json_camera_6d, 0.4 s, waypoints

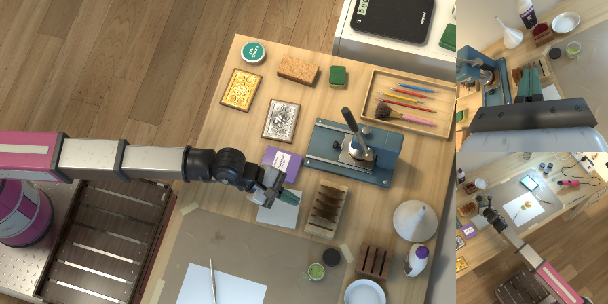R 157 117 1577, 85 45 27, -44 89 -10, 0. Camera 1685, -8 -37 -93
{"arm": {"position": [0.157, 0.117, 1.577], "rotation": [0.289, 0.036, -0.957, -0.445, 0.890, -0.101], "gripper": 0.000}}

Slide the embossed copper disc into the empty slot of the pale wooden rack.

{"arm": {"position": [0.212, 0.140, 1.569], "rotation": [0.496, -0.106, -0.862, -0.354, 0.881, -0.312], "gripper": 0.000}}
